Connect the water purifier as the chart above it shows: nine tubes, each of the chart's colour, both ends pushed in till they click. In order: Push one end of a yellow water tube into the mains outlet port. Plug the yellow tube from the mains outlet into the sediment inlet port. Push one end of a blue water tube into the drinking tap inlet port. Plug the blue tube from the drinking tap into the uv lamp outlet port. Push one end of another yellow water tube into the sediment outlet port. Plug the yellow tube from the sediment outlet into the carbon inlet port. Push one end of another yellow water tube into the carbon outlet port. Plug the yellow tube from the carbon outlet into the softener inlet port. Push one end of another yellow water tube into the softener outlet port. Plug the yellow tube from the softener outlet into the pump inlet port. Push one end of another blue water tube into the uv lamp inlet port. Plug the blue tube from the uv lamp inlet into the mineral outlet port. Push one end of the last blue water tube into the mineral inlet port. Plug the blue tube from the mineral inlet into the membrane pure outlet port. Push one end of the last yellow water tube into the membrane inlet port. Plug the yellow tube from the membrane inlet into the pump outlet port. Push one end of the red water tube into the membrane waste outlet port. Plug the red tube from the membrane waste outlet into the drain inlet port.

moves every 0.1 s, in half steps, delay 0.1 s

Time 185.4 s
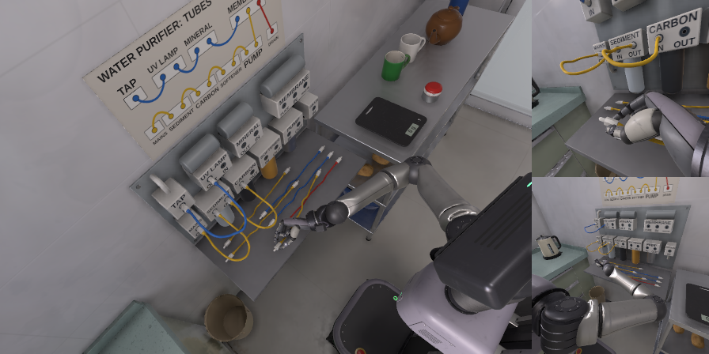C558 R476717319441539429422493562003t514528605i513550606m505538553r492536547e589711368

R530374486473506539500i502485494e523534486
R525370493474508537500e509532484
R520368500473510534500
R519368506473510532500
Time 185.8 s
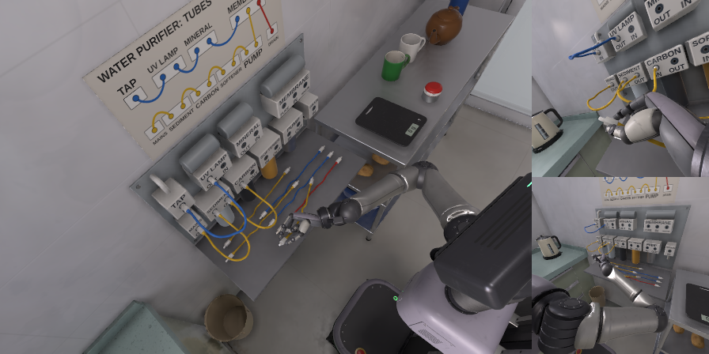C558 R481696317433514427426487566003t514528604i513550606m505538552r492537547e591715366

R520368510473512528500
R520370515477510525500e479482509
R521380517479510519500e487456521
R522396520483508515500e496436524
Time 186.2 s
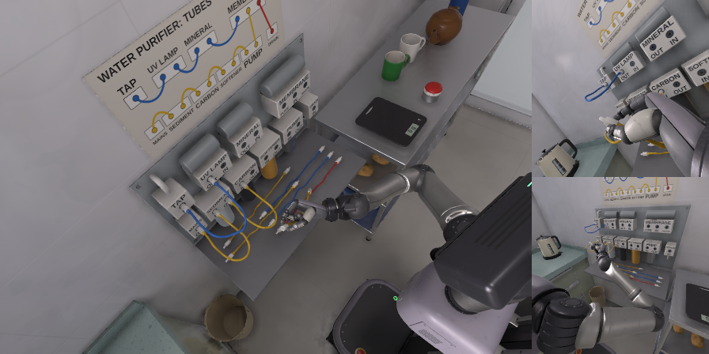C558 R484674319428493431432486572003t514528604i513549606m505538552r492537547e588714367

R524408521487508510500t501510497i502490497e510426528
R526416522490508509500t500506498i501493498e520420526
R527418524492508508500t500507498m500500501r500499501e527416524
R527422524493506506500m500500502e526426515
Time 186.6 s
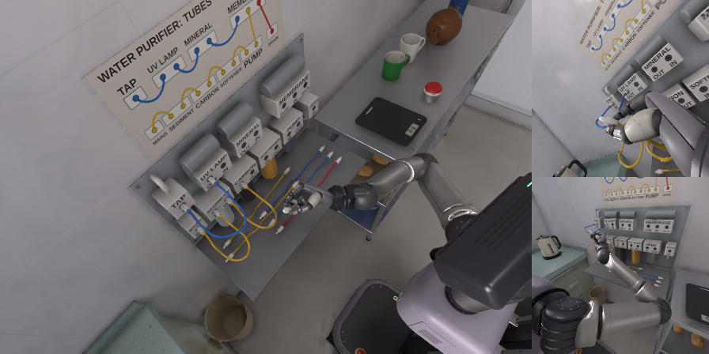C558 R488658323426483435436488576004t514528605i513550606m505538552r492537547e591701371

R518444518496504505500e520450508
R510468508
hold
hold
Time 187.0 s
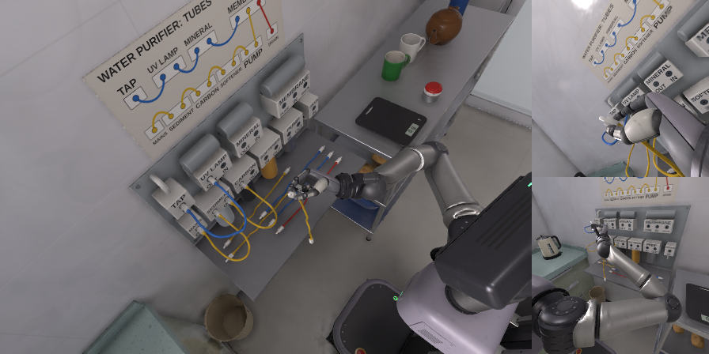C558 R491650326425480437438488578004t514528605i513550606m506538554r492536548e593695372

hold
hold
hold
hold
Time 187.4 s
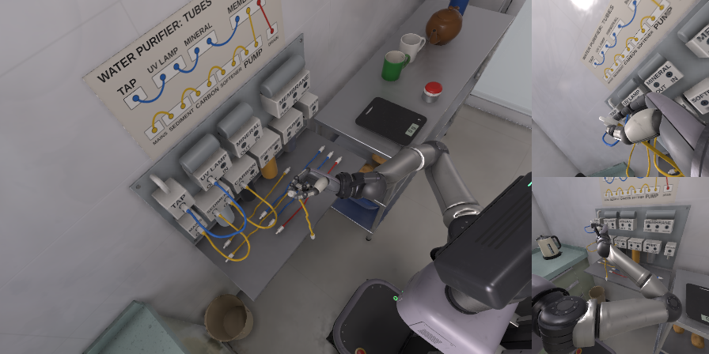C558 R491650326425480437438488578004t514528605i513550606m506538554r492536548e593695372

R497500497
hold
hold
hold
